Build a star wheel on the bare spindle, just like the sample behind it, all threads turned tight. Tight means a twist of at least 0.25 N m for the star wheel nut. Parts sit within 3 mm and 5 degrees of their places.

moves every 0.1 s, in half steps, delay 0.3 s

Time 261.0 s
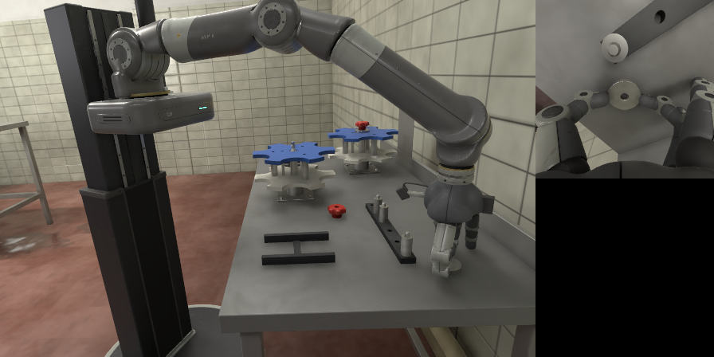C518 R585599399500600500560500580046t500464659i530611668m500533661r470604671e509479438

R490434520i500495503r500496502
R479416538
R466416561
R456428581502500499500
R449446591
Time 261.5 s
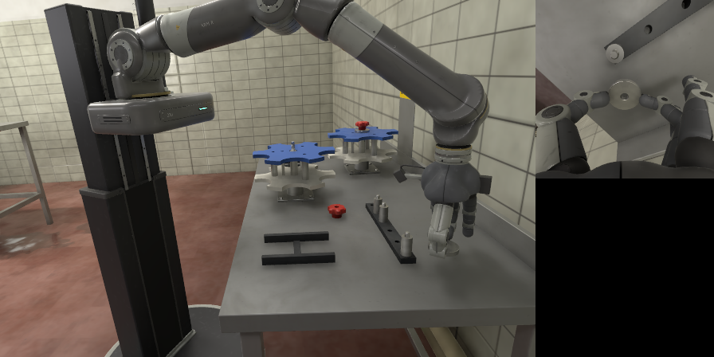C518 R583588402500600499560500580046t500464659i530601674m500533661r470596676e509469440

R445458597
R445464599
R446466601503500500500e471430557
R446466601
R445466599
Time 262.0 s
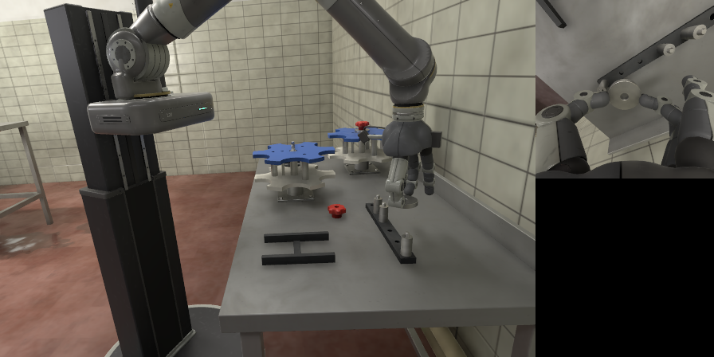C518 R570572425502600500560499580046t500464659i530601674m500533661r470595676e502439452

R445466599
R446466601503500500500
R446466601
R445466599
R445466599
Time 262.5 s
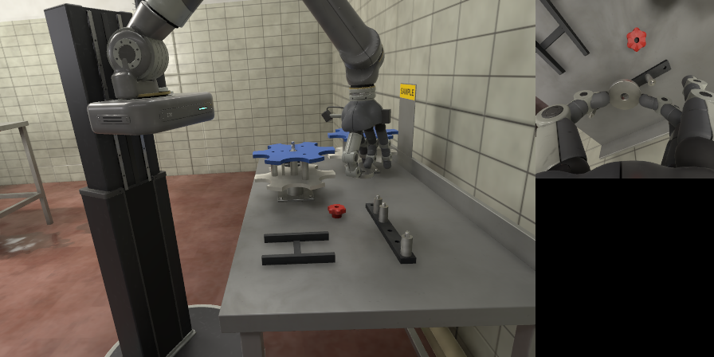C518 R554563453503600501560498580046t500464659i530601674m500533661r470595676e492420468

R445466599503500500500
R445466599
R446468598e449468546
R446468601e448472544
R446470601503500500500e448474537
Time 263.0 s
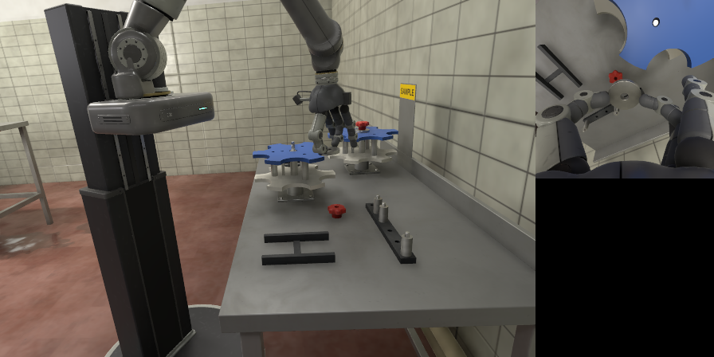C518 R538554480503600503560496580046t500464659i530601674m500533661r470595676e477407480

R445474599
R447488590
R458504577
R474520552
R486528525
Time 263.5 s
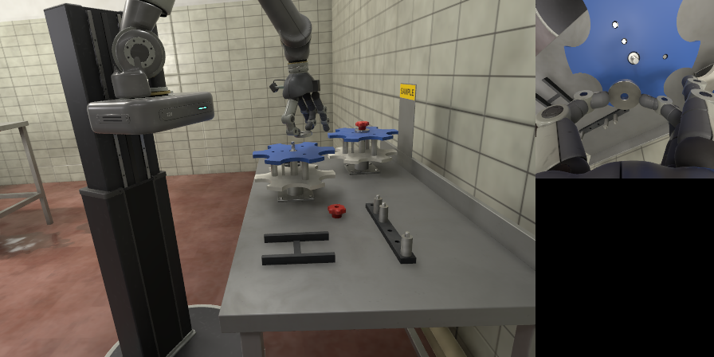C518 R523546507504600504560495579046t500464659i530601674m500533661r470595676e462399491

R495520506
hold
hold
hold
hold
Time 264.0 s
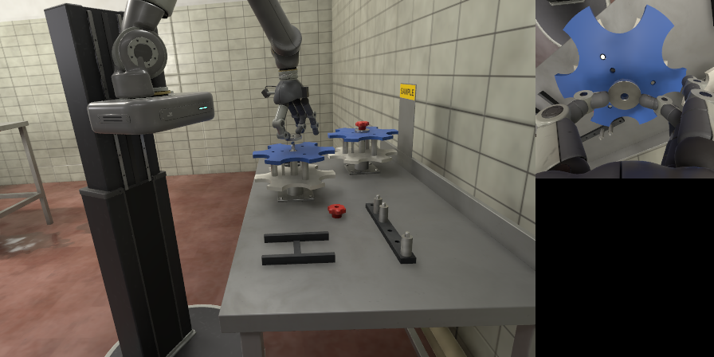C518 R518551517503600504560495579046t500464659i530601674m500533661r470595676e462401497

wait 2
R497502500
R496508498500500503500
R499514498
R500520500
R499524498
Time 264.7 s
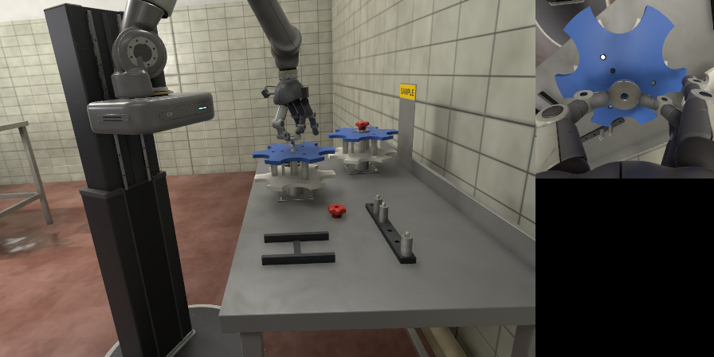C518 R517552517503600504560495580046t500464659i530601674m500533661r470595676e462401497

R500526500
R500526500
R500522500
hold
R500502500
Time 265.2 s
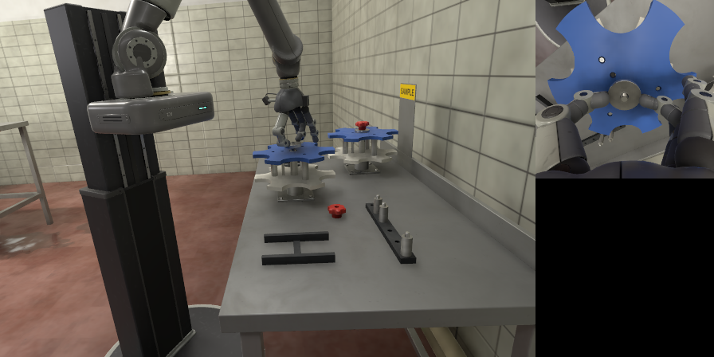C518 R517559516502600504560496580046t500464659i530601674m500533661r470595676e468404499

hold
hold
R500500500500498500500t500508497i500499500m500489496
Rt500503499i500499500m500496499
Rt500499501i500501500m500501500
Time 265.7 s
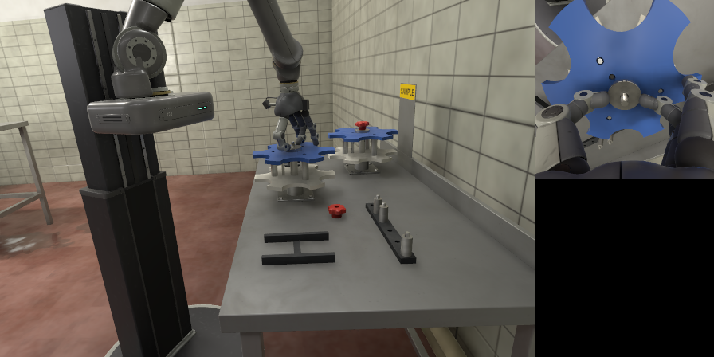C518 R517560516502600504561496579046t500464659i530601674m500533661r470595676e470405499

R500496500t500498504i500501500m500502500
R500480500t500497505m500504502
R499464498t500495507i500503498m500508509r500505497
R497458500500502500500t500494508i500511493m500507510r500517491
R500462500t500494506i500516489m500505508r500520489
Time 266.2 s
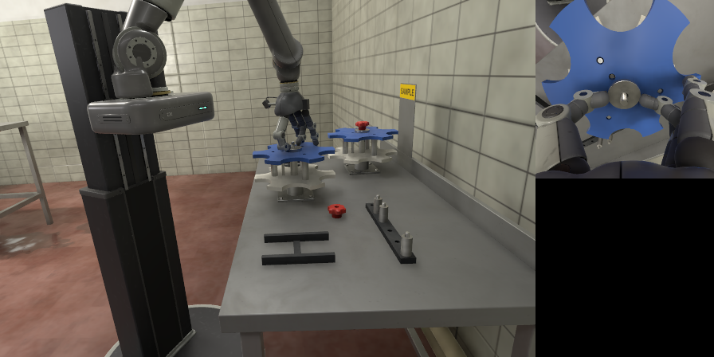C518 R517560516502600504560496580048t500463661i530602674m500534661r470595676e469405499

R500478500i500516488r500519488
Rt500495502r500512491
Rt500500499i500508493
Ri500506495r500505496
Rt500504498i500504497r500504496
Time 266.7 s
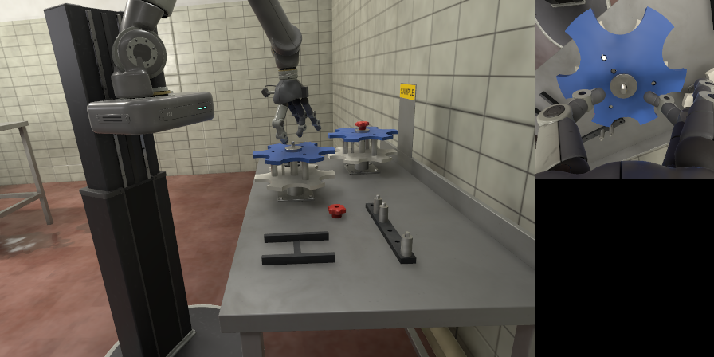C518 R517551516502600504561495579065t500455671i530617663m500543672r470617664e462400496

Rt500496503m500507504
Rt500479508m500518507r500502498
Rt500466509m500537507r500502498
Rt500458502m500538503
Rt500470499m500525500r500501499
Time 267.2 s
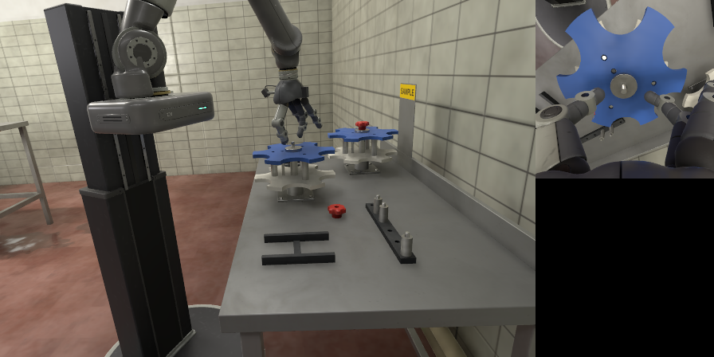C518 R517551516502600504561496579071t500453672i530625657m500547674r470623659e463401496

Rm500514498
hold
Rt500498499
R502500496t500503499m500496500
R510502480t500511499m500488500
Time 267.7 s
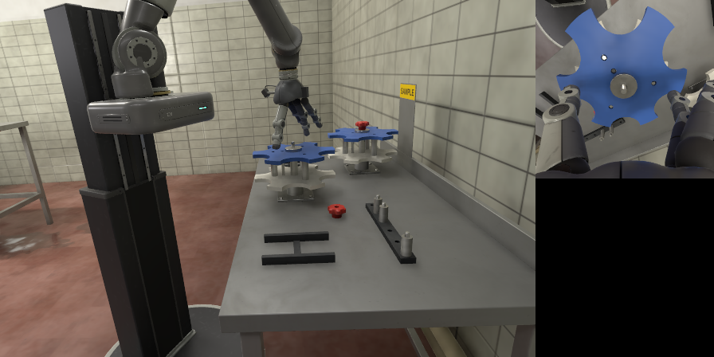C518 R517551516502600504561496579153t500409677i530625657m500589679r470624657e463401496

R520504460500498500500
R533508435500496500500t500510499m500490499
R543512415498494501500t500508499m500490499e531512472
R551512401498492501500t500508500m500489500e538516467
R552512396497492500500t500507500m500488500
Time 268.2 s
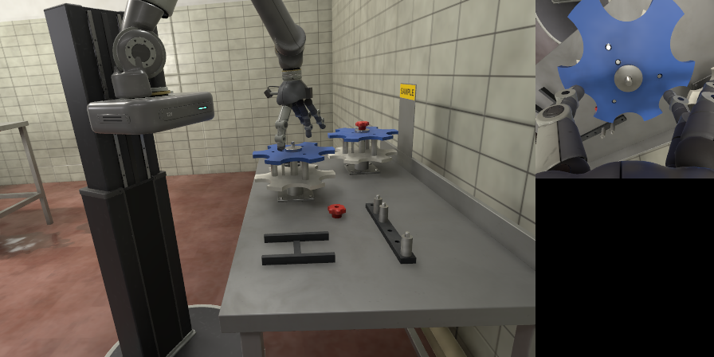C518 R520552510502600504559496580138t500418676i530625657m500579679r470624657e464401494

R552514393497492500500t500507500m500488500
R552514396497492500500t500507500m500488500
R547522407497492500500t500507500m500488500
R541534421497494500500t500508500m500488500
R526560448497494500500t500509500m500488500
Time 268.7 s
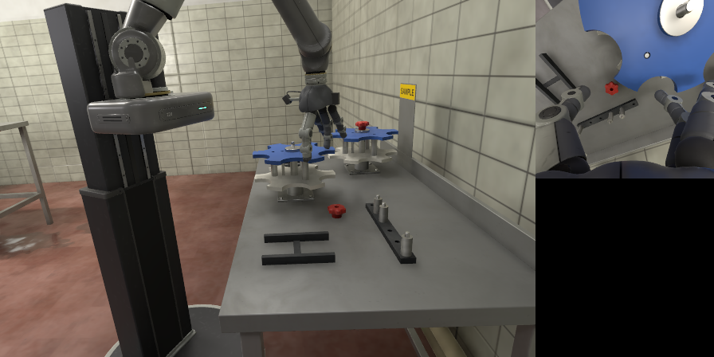C518 R535556483501600502553497585110t500429676i530625657m500562678r470624657e475406484

R514584475497494500500t500509500m500489500
R505598494497494500500t500510500m500495500
R500596500497494500500t500510500m500496500
R498576501t500510500
R497552502t500510500
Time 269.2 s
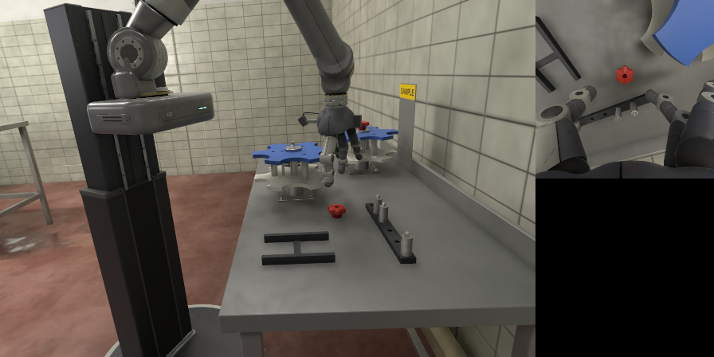C518 R543571468500600501548499588082t500440676i530625657m500545678r470624657e489417474

R500526503t500501500m500497500
Rt500504499i500498502m500490498r500497503
Rt500505500i500500499m500499500r500501500
Rt500505500
Rt500501500i500501499m500502501r500501499
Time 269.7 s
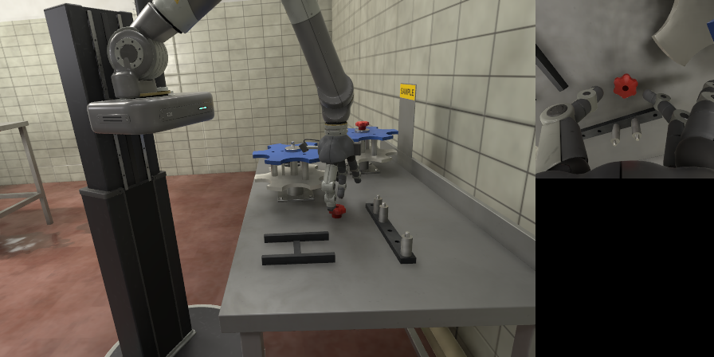C518 R543587468500600500546500589068t500450676i530625657m500541678r470624657e499429474

Rt500502500m500502500
Rt500502500i500503497r500502498
Ri500505496m500502500
hold
hold
R500520500i500503497
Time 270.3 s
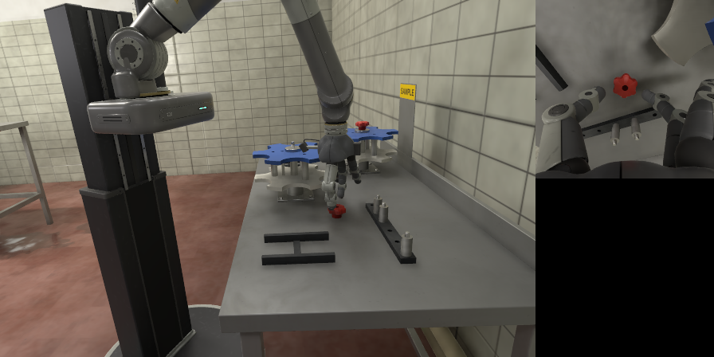C518 R543587468500600500546500589063t500455676i530621660m500540678r470622659e499429474

R500538503t500504500i500501499m500496500r500502498e520530503
R500540503t500512500m500488500e520530503
R501530502t500512500m500488500e514524502
R500516500t500502500m500498500r500502498e507512500
Rt500505498i500500499m500493498r500501499e502504499
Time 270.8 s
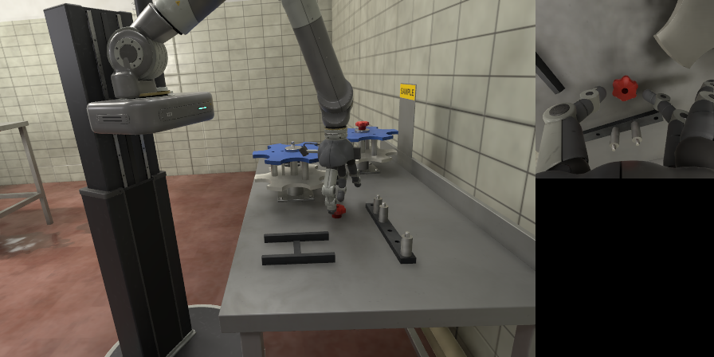C518 R543591468500600500546500589062t500456676i530623659m500541678r470623659e501432474

Rt500508497i500496503m500486496r500497503
Rt500512497i500493506m500482495r500493505
R500496500i500493505r500491507
R500476500t500512498i500495504m500483496r500492506
R500450500i500495503r500492505
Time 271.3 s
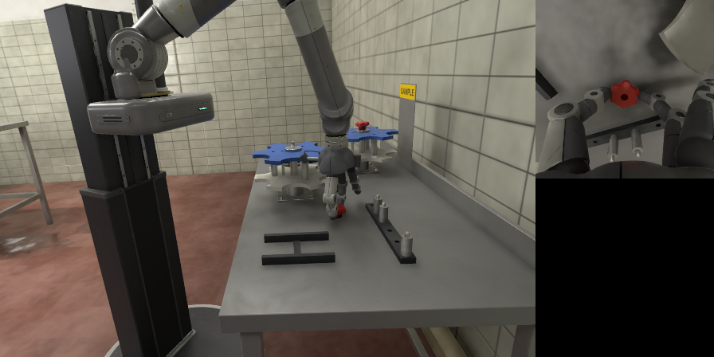C518 R543595468500600500546500589045t500464675i530619662m500532678r470621661e503435474

R500420500i500494504r500492505
R497398500m500482495r500493504
R498384501i500494503r500492504e437422513
R494382509501498502500e430426517
R482398533501492502500i500496502r500494503
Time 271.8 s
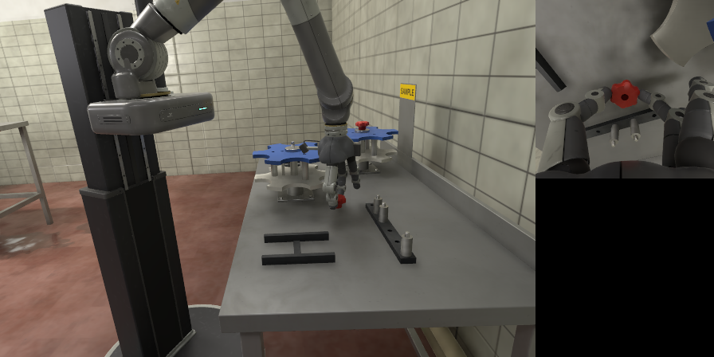C518 R543585468501600500546500589044t500466676i530609669m500532678r470608670e498428474

R467422560500482503500i500494503r500494503
R457440583498460501500
R452450599498438501500
R447454603498428501500i500496501r500498501
R447456603500428500500
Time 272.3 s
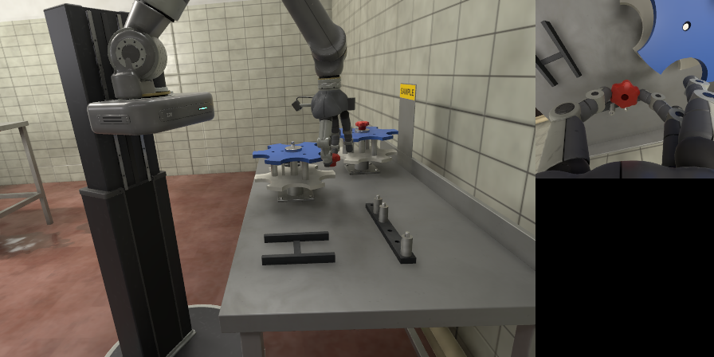C518 R539557475501600500539499592044t500466676i530602673m500532678r470598675e479409479

R449456601501430502500
R449460596501434502500
R459480581501446502500
R470502560500460500500
R482526536501476502500
